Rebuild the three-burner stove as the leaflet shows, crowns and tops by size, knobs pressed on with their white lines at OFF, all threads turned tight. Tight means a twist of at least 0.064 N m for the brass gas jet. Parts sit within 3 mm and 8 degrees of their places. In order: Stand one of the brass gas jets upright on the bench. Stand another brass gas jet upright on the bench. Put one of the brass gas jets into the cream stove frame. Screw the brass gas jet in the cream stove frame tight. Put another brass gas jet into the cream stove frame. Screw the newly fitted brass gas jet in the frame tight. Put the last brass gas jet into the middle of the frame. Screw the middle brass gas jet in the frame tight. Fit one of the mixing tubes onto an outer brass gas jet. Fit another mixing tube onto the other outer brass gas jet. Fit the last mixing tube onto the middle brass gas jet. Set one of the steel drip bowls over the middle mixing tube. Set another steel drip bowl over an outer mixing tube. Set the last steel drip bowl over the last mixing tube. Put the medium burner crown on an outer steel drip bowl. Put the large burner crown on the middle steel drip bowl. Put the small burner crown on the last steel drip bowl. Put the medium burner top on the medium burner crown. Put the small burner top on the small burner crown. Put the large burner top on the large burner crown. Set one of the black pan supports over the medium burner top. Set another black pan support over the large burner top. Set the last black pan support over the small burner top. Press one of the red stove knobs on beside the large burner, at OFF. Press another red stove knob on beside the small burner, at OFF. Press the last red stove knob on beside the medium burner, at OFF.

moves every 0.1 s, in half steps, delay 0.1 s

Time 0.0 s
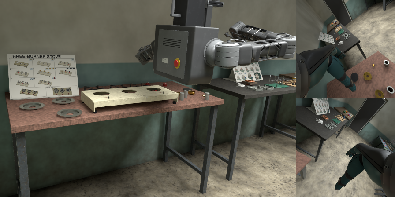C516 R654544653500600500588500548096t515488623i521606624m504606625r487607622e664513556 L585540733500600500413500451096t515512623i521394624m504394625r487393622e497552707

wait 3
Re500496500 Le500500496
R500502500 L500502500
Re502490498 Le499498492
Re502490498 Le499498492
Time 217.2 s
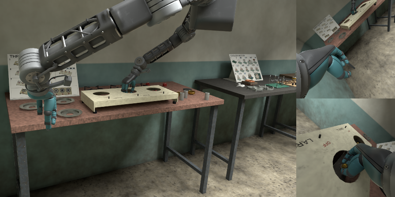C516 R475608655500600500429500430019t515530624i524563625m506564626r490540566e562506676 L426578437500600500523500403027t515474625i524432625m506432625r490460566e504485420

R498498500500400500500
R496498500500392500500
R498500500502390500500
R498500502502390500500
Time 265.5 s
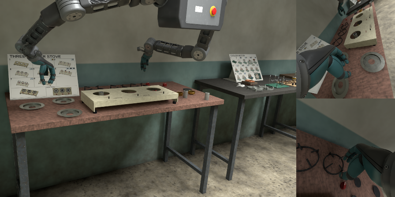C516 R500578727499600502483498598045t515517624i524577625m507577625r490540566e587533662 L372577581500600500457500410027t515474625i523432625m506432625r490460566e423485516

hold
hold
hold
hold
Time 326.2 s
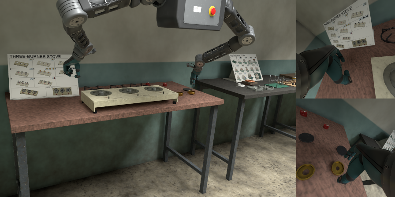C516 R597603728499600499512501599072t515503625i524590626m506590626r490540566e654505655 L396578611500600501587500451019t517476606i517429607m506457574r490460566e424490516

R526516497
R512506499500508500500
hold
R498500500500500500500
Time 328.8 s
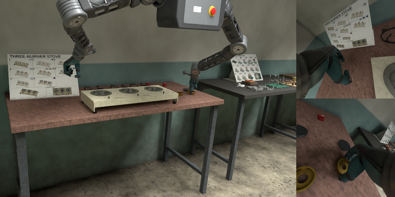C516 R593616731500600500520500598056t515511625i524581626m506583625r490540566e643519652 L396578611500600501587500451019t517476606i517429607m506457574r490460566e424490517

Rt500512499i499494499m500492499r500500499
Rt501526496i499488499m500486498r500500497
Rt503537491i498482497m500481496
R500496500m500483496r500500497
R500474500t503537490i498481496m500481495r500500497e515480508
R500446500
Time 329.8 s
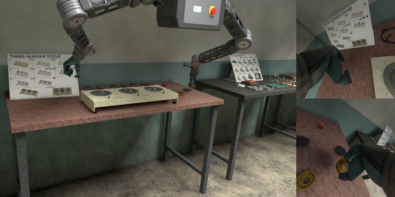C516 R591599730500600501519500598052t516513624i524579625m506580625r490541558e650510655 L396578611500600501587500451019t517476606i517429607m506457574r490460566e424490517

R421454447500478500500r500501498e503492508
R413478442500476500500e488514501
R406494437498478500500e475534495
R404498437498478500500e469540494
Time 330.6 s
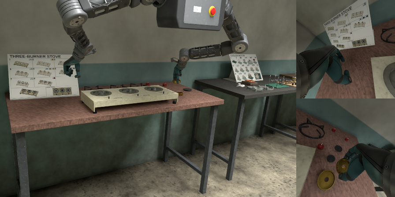C516 R557591706500600500489500599052t516513624i524579625m506580625r490542556e644516654 L396578611500600501587500451019t517476606i517429607m506457574r490460566e424490517

R406500439500478502500
R406500439500478502500e447542492
R406498437500478500500e443540495
R406498439500478500500e441538495
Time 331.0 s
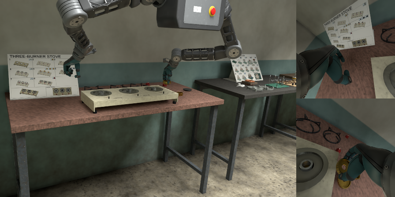C516 R536591692500600500472499596052t516513624i524579625m506580625r490542556e632527652 L396578611500600501587501451019t517476606i517429607m506457574r490460566e424490517

R406498437500478500500e437536491
R410500440500478500500
R432504456498476500500
R461510472498478502500
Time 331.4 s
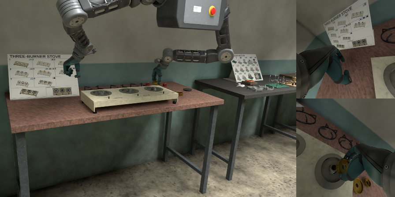C516 R520591681500600501459499591052t516513624i524579625m506580625r490542556e623533650 L396578611500600501587501451019t517476606i517429607m506457574r490460566e424490517

R485508490500486502500
hold
hold
hold
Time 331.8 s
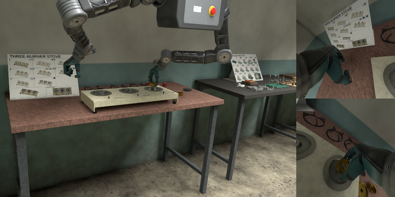C516 R516593679499600500452499587052t516513624i524579625m506580625r490542556e620534650 L396578611500600501587500451019t517476606i517429607m506457574r490460566e424490517

hold
hold
R496500496505500489500
R491504495511500477500
R487504491515500470500
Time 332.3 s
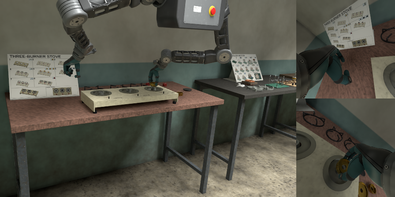C516 R517593679501600501452499588052t516513624i524579625m506580625r490542556e619534650 L396578611500600501587500451019t517476606i517429607m506457574r490460566e424490517

R487506491516500468500
R491506493515500470500
R491506493511500477500
R496508496507500487500
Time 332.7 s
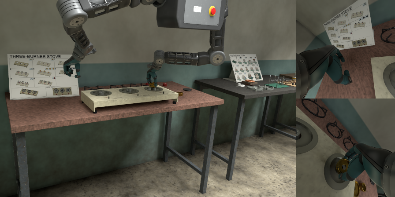C516 R515594678522597512452500588052t516513624i524579625m506580625r490542556e608538649 L396578611500600501587500451019t517476606i517429607m506457574r490460566e424490517

R502510502
R508510503500500498500
R511504505498500500500
R509502505495500507500
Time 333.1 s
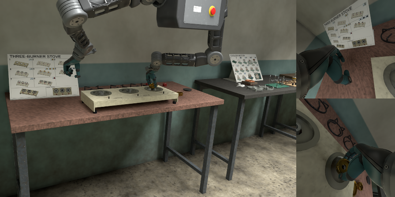C516 R515596678528595515452501588052t516513624i524579625m506580625r490542556e605538648 L396578611500600501587500451019t517476606i517429607m506457574r490460566e424490517

R507502505492500515500t501536491i499481497m499480495r499501499e529492509
R509506505489500523500
R507508505485500528500
R506508501487500524500
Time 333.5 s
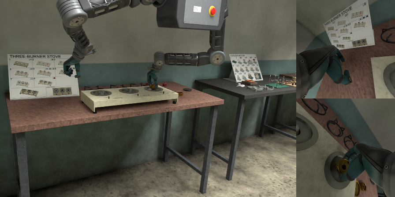C516 R516597679519598510452501588052t515513624i524579625m506580625r489543555e610537650 L396578611500600501587500451019t517476606i517429607m506457574r490460566e424490516

R502506502492500517500
R500504500
R500502500498500502500
hold
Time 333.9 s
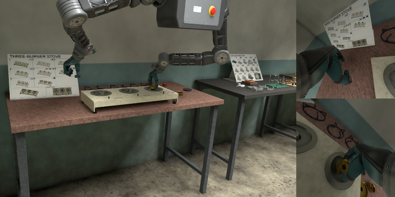C516 R517598679507600503451500587051t515513624i525579626m506580625r489543555e616535649 L396578611500600501587500451019t517476606i517429607m506457574r490460566e424490516

hold
hold
R500502500t502528494i498486498m500485496
Rt501510499i499495499m500495499
Rt500499500i500501500m500501500
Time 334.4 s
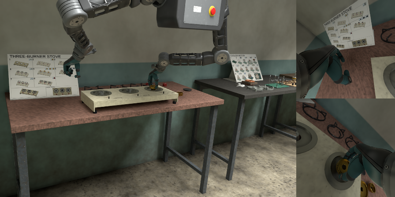C516 R517598679507600503451501587052t515512624i524579626m506580625r489543555e616535650 L396578611500600501587500451019t517476606i517429607m506457574r490460566e424490517

Rt500497500i501503500m500503500
R500500500t500496500i501505500m500505500
Rt500492500i500510500m500510500r500498504
Rt500494500i499507500m500507500r501497506
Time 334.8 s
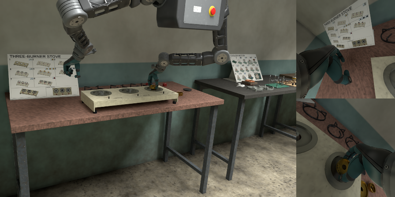C516 R517598679507600503451501587060t515509624i525583625m506584625r489543555e616535650 L396578611500600501587500451019t517476606i517429607m506457574r490460566e424490517

Rt500498500i499503500m500502500r501497507
R500496500t500498500i499502500m500501500r501499506
R504478504500502500500t500499500r500500505
R517460508500504500500t500494500i500507500m500506500
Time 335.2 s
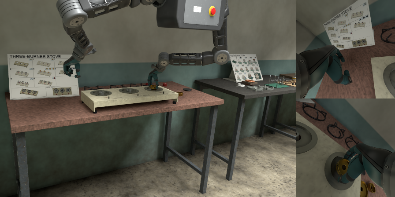C516 R517598679507600503452501587071t515504624i524589626m506589625r490540563e616535650 L396578611500600501587500451019t517476606i517429607m506457574r490460566e424490517

R549470520500510502500t500493500i500508500m500508500
R584496532498516504500e569468508
R606516542498520504500e584458508
R610518545498522504500e581452507
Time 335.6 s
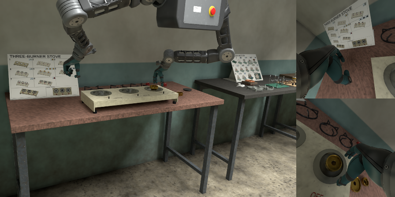C516 R528594683505600502459501591086t515496624i524597626m506597626r490540566e624532651 L396578611500600501587500451019t517476606i517429607m506457574r490460566e424490517

R608518544500522504500e575450501
R608518542500522504500e571448502
R610520543498522504500
R604524542498522504500
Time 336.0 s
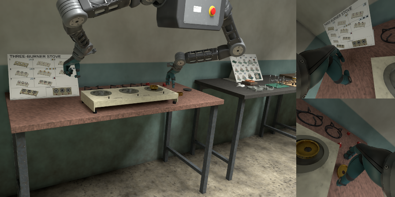C516 R549597692502600501473500596087t515496624i524597626m506598626r490540566e639522652 L396578611500600501587500451019t517476606i517429607m506457574r490460566e424490517

R578534531500518502500
R544542517500514502500
R517532506
hold
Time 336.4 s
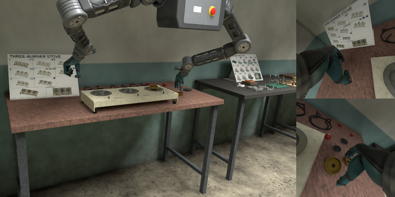C516 R563604698500600500484500599087t515496624i524597626m506598626r490540566e647516651 L396578611500600501587500451019t517476606i517429607m506457574r490460566e424490516

hold
R500500500
hold
R490508501500502500500
R474522503
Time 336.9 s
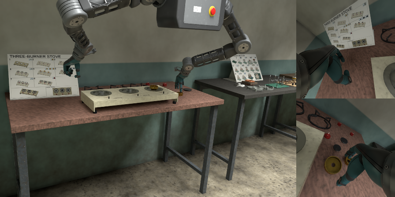C516 R563605698500600500484500599087t515496624i524597626m506598626r490540566e647517650 L396578611500600501587500451019t517476606i517429607m506457574r490460566e424490516

R462534502
R460540503
R472540503
R484540502
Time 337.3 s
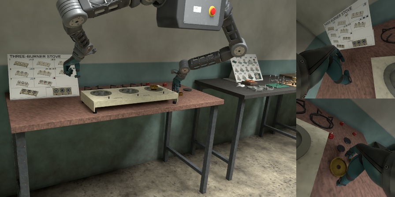C516 R557611698500600500485500599087t515496624i524597626m506598626r490540566e640523648 L396578611500600501587501451019t517476606i517429607m506457574r490460566e424490517

R494530501e486510500
R498516500500500502500
hold
R502500500
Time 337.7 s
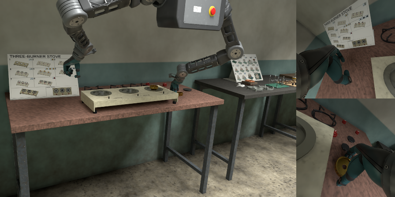C516 R555617699500600500485500599087t515496624i524597626m506598626r490540566e636526648 L396578611500600501587501451019t517476606i517429607m506457574r490460566e424490517

Rt500505500i500496500m500495500
hold
Ri500496500
Rt500504500i500496500m500495500
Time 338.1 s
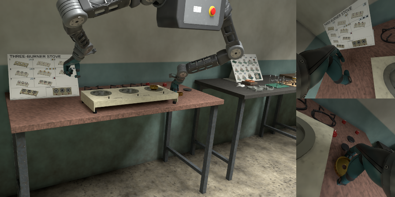C516 R555617699499600500485500599078t515500624i524594626m506593625r490540566e636526648 L396578611500600501587500451019t517476606i517429607m506457574r490460566e424490517

Rt500504500i500496500m500495500
Rt500504500i500496500m500495500
Rt500504500i500496500m500495500
Rt500499500i500496500m501500500
Rt500501500i500501500
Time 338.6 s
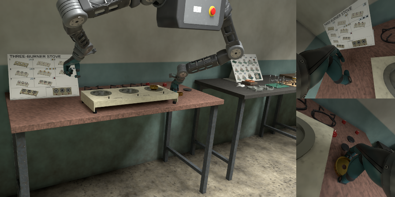C516 R555617699499600500485500599071t515503624i524588626m506589626r490540566e636526648 L396578611500600501587500451019t517476606i517429607m506457574r490460566e424490517

Rt501514500i500495500m500494499r500500499
Rt502529498i499488500m499486498r500500497
Rt503538494i499482499m499481497
R500486500r500500497
R500462500t502537493i499481498m500480496r500500497
R500430502
